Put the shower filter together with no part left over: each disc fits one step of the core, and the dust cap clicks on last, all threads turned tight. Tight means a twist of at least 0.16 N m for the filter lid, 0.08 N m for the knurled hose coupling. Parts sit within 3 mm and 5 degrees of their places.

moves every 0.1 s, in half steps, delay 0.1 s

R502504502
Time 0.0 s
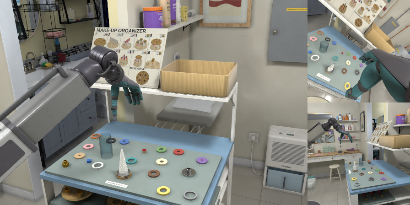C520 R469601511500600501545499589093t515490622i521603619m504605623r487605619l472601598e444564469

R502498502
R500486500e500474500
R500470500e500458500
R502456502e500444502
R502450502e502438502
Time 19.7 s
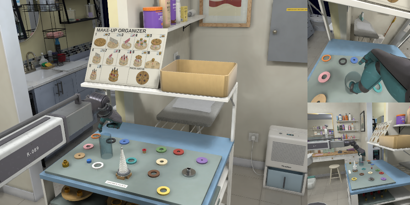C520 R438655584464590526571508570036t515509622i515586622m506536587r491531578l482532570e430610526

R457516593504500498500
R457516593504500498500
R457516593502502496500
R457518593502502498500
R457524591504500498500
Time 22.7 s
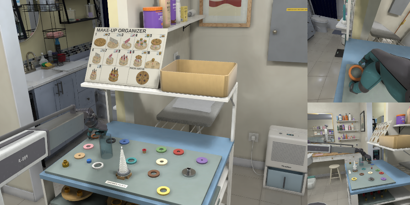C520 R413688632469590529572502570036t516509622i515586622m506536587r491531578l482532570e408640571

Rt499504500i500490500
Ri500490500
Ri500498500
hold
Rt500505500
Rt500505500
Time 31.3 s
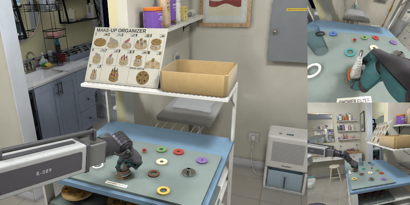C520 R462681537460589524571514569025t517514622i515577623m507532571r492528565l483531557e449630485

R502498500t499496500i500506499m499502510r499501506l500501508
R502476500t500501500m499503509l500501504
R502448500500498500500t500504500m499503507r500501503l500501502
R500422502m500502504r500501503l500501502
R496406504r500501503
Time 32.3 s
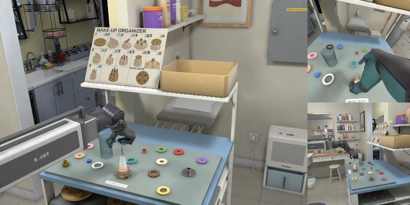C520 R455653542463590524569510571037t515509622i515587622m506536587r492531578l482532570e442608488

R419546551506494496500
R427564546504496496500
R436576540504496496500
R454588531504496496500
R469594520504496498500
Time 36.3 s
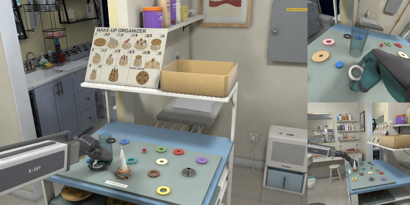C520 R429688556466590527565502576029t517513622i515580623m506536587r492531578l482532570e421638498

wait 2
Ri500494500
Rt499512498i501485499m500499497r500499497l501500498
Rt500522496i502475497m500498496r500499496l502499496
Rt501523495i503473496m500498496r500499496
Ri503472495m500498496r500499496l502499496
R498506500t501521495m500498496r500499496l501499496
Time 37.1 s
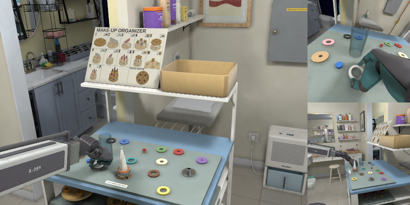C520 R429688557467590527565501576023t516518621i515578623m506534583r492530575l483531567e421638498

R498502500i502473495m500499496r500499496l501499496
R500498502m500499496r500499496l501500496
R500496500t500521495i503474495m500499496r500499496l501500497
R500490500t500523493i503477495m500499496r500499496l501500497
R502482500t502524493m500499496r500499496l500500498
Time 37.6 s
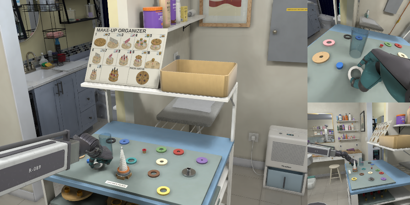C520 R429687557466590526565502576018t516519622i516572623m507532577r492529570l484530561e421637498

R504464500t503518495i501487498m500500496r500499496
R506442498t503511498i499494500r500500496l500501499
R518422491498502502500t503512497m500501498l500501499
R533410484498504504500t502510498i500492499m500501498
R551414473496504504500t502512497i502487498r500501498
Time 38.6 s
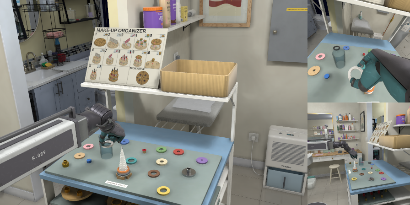C520 R448653546463590524569509572018t517519622i516572623m507533570r492529564l483531557e436609490

R564490466496504504500i502479496
R543522479496504502500i503480496
R519550491
R508560498t502516496i502486498m500500499
R500560502t502519495i501483497
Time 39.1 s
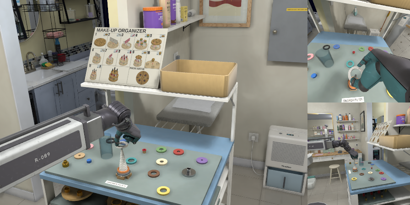C520 R463653538460588524571514569018t516520622i516573623m507533570r492529564l483531556e449608485

R500552502t503521494i502480496
R500532502t502514496i501488498l501500500
Rt502510497i501492499r500500498
hold
Rt501510498
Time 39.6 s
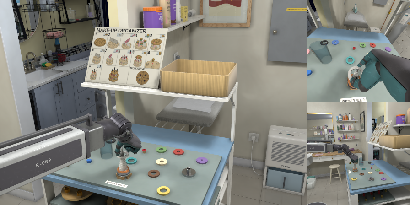C520 R462663538460589524571514569018t517519622i515573623m507532569r492529564l483531556e449616485

R502506500t501513497i501489499r500500499
R502524500t501516496i501486498
R500544498t501518496i501484498
R500556498t501515496i501486498
R500554500t501510498i501492499
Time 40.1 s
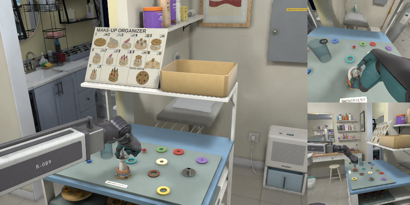C520 R462667538460589523571514569018t517519622i515573623m507532569r492529564l483531556e449619485

R500544502
R500532502
R502524500i501491499
R502522500t501513497i502489499
Rt501515496i502486498m500500501
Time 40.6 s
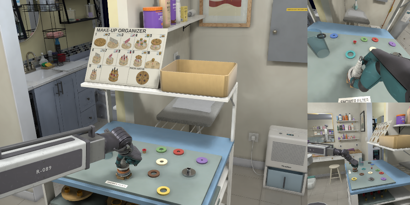C520 R462677538460589524571514569018t517519622i515574623m507532569r492529564l483531556e449627485

Rt501518495i502484497
R502504502t501516496i501486498
Rt501513497i501490499
Rt501516496i501487498
Rt501518495i501484497
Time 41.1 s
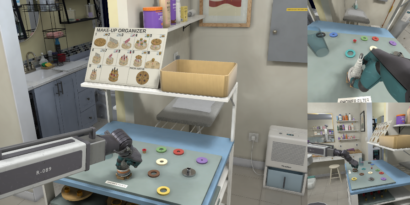C520 R462679538460589523571514569018t517519622i515573623m507532570r492529564l483531556e449629485

Rt501509498i501492499
Rt500501500i501500500r500500499
Rt500499500i500501500r500500499
Ri500501500r499500500
Rt500499500i500501500r499500500
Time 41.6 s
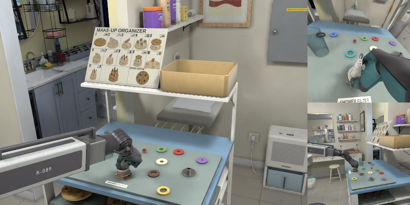C520 R462679538460589523571514569019t517518622i516574623m507532570r492529564l483531556e449629485

Rt500498500i500502500r500500499
Rt500494500i500505500m500500501r500500501l500500501
Rt499490500i500509500m500501508r500501507l499500505
Rt498490500i500509500m500502509r500501506l500499508
Rt498495500m500502509l500500506
Rt499500500i500503500m500503508r499502507l500501507
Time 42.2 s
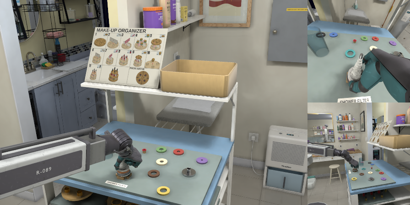C520 R462679538460589523571514569034t516509622i515583623m507533577r492529569l482531560e449629485

Rm499502507r499502507
R500486500500498500500r499500505l500501504
R500458500m500501503r500500502l500501502
R500430506500496500500r500500501l500501504
R501410516502494500500l500501503
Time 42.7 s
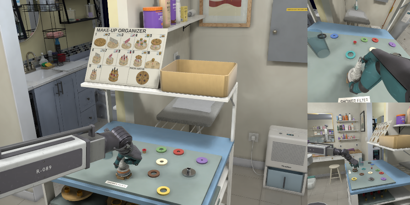C520 R462674538460589523571514569037t515509622i515586623m506536586r491531577l482532568e449625485

R498410538502494498500
R496428568502492498500
R496456594502492498500
R494484609502492498500
R493502613502492500500
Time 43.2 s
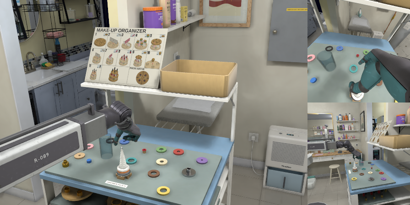C520 R461654551461589521566512574037t515509622i515586623m507536587r491531578l482532570e450609497

R493512613504492500500
R490514611504492498500
R484516611504492498500
R480518609504490498500
R474518610504490496500
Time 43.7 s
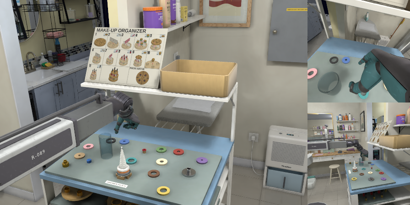C520 R457655581460590520560510579037t515509622i515586623m507536587r491531578l482532570e451610525

R464520604504490496500
R452522599504488498500
R443530589506486498500
R439544580506486496500
R446566563506486496500
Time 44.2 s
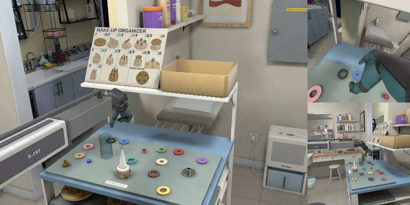C520 R446660608461590517551506586037t515509622i515586623m507536587r491531578l482532570e445615550

R460588542504488498500
R479592523504492500500
R493578510
R498550502502498500500
R502524498
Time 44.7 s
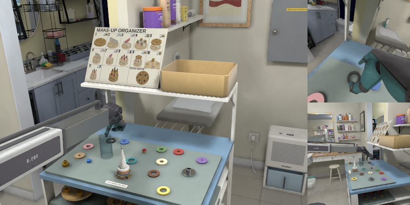C520 R437680619461590517543502590037t515509622i515586623m507536587r491531578l482532570e439633560

R502506498
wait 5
R502502498
hold
hold
R502502500
hold
R500512496
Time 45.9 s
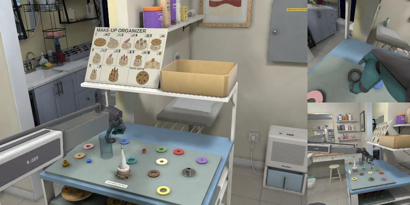C520 R437683618461591517543502590037t515509622i515586623m507536587r491531578l482532570e439635560

R498524494
R500530496
R502528498
R502516500
hold
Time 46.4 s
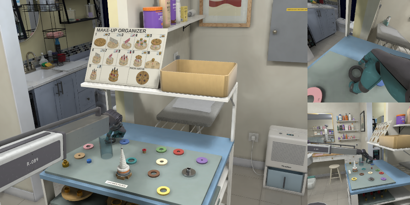C520 R436688617461591517543502590037t515509622i515586623m507536587r491531578l482532570e439640559

hold
Rt499503500i499496500
Rt499504500i499494500
Ri500495500
Ri500494500
Ri500493500
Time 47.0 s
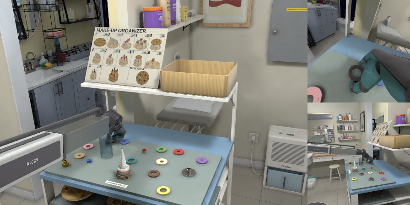C520 R436688617461591517543502590033t515510622i515581623m507536587r491531578l482532570e439640559

Rt500504500
Rt500505500i500494500
Ri500495500
hold
Rt500514498i501487499m500499497r500499497l501500498
Rt501523495i503478496m500498496r500499496l501499496
Rt501525494i503475495m500498496r500499496l502499496
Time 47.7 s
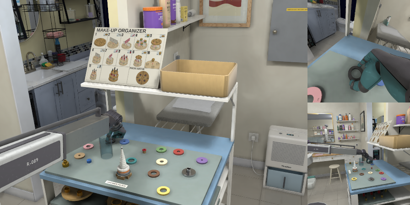C520 R436688617461591517543502590026t516514622i515575623m507536585r491531577l482532569e439640559

Rt501526494i504473494m500498496r500499496l501499496
R502502500i503474494m500498496r500499496l501499496
R502500500m500499496r500499496l501499496
R500496500m500499496r500499496l501500496
R500492498i503478495m500499496r500499496l501500497
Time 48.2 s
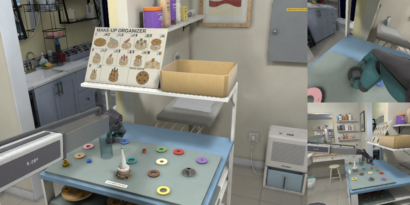C520 R436687617461591517543502590019t516518622i515571623m507533579r492529572l483530562e439639559

R502486498t503524493m500499496r500499496l500500497
R508476494t504521495i502483497m500499496r500499496
R517460485498504500500t504513497i500491499m500499496r500500496l500500498
R532448468498508502500t503511498i499493499m500500496r500500496
R549442449496512504500
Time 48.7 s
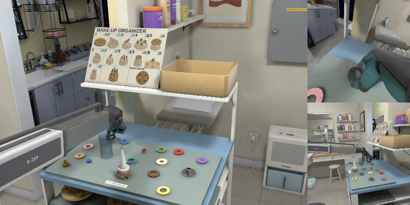C520 R438679615461591517545503589019t516518622i516571623m507532573r492528566l483530557e439634558

R558444434496514504500t501510498m500501498
R560446426496516504500t501511498i501490499r500501498
R555452419496516504500t501514497i502488498
R545456413496514502500t501516496i502485497r500501498
R537460406496512502500t501519495i502483496
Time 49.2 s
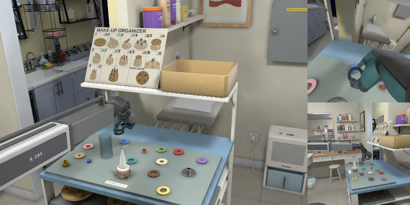C520 R453664596460590520557507582019t517518622i515571623m507533570r492529565l483531556e448620541

R528462402496510504500t502522494i503481496
R522466399496510504500t502524493i503479495
R518470397496510502500
R514472395496510502500
R510472397496508502500t503524493
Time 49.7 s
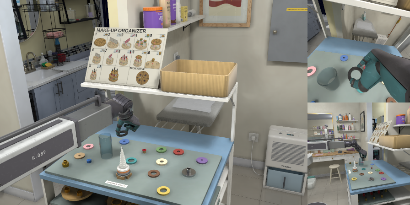C520 R460654569460589522564510576019t517518622i515571623m507533570r492529564l483531556e451610516

R510472397496508502500
R510474395498508504500
R508484403498508504500
R507500421496506502500
R505526448496504502500
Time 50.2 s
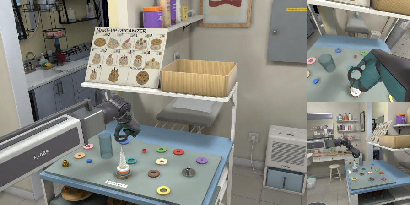C520 R462647542460588524570513570019t517518622i515571622m507533570r492529564l483531556e449603491

R503550478
R502560498500500500500t502517496i502486498m500500499
R502558504t501510498i501493500r500500498
R502542502t501512497i501491499
R502520500t501510498i501492499
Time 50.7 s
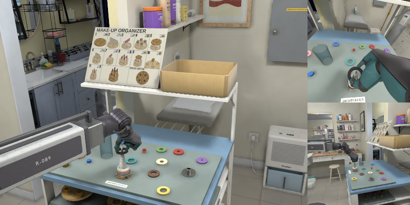C520 R463659538460588524571514569019t517518622i515572623m507532570r492529564l483531556e449612485

Ri501491499
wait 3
R500504502
hold
hold
R502504502
hold
hold
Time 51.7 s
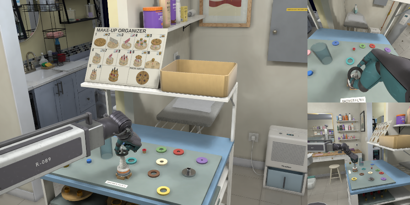C520 R463660538460589524571514569019t518518622i515572623m507532569r492529564l483530556e449614485

R500524500
R498546500
R500556500
R502554500
R502544500
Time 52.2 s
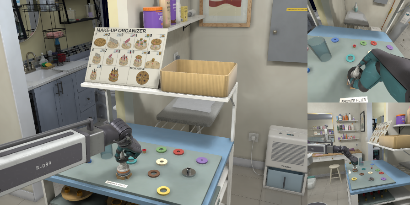C520 R462669538460588524571514569019t518518622i515572623m507532569r492529564l483530556e449620485

R500532502
R500526502
R502520500
R502514500
Rt500514497i501486498
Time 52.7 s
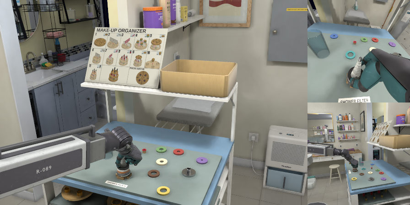C520 R462676538460588524571514569019t518518622i515572623m507532569r492529564l483530556e449627485

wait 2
Rt500507499i501494499r500500499
Rt501500500i501500500r500500499l500500499
Rt500499500i500501500r499500500l500500499
Rt500499500i500501500r499500500l500500501
Rt500498500i500501500r500500501l500500501
Ri500501500r501500500
Rt500495500i500505500m500500501r501500500
Rt499492500i500510500m500500503r500500504l501499505
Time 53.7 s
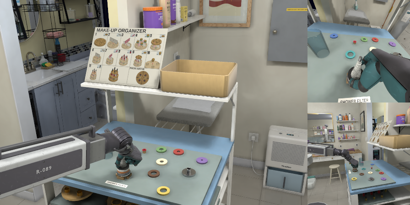C520 R462677538460589524571514569022t518516622i515574623m507532569r493529565l483530556e449627485

Rt498491500i500511500m500501511r499502509l500501508
Rt498494500m499503513l500501506
Rt498498500m499502511r499501505l499502508
Rt499501500m500503507r499501505l499501507
R514498491t499502500m500501503r500501503l500501502
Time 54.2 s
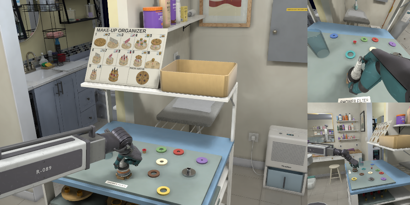C520 R462677538460589524571514569037t516507622i515586623m506534583r492530574l482531566e449627485

R533488474m500501502r500501503l500501502
R549484487502496498500l500501502
R556490531502490496500m500501501l500500503
R546500573504486494500l500500502
R524512599506486494500
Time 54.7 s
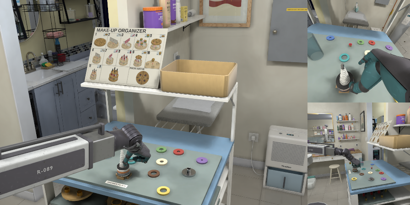C520 R473673540461589523568512573037t515509622i515586623m506536586r492531578l482532570e457625486

R496522606506484494500
R472528604508480492500
R465532582508482492500
R471538552506488494500
R483534525504494498500
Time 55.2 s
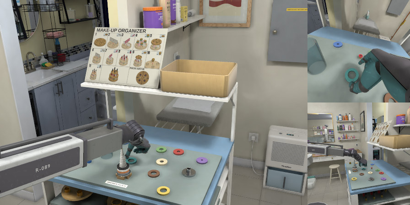C520 R469679564463591521556503583037t515509622i515586623m506536586r492531578l482532570e460631508

R492518508
hold
hold
hold
R500514496
